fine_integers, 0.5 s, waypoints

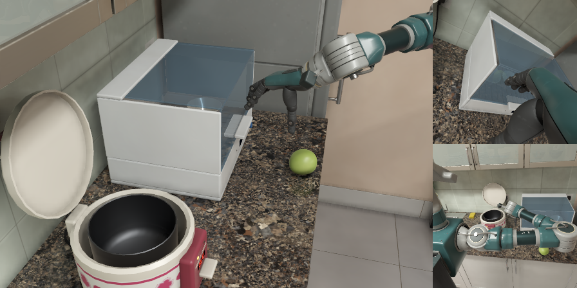R 454 -308 1190, 21 -3 -98, 90 -38 21, 96, tips 15 -12 123, 21 105 125, 4 106 125, -13 107 122, -28 105 102. Camera 337 584 1687, 22 -81 -54, -97 -26 0
45378,-30772,119037,24825,16581,2358,9600,1516,-1190,12297,2127,10463,12461,379,10603,12527,-1271,10678,12188,-2819,10456,10211

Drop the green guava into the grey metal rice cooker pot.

38038,-43264,110075,26480,16014,776,9600,1521,-1200,12294,2124,10542,12455,384,10622,12524,-1277,10682,12189,-2842,10449,10294
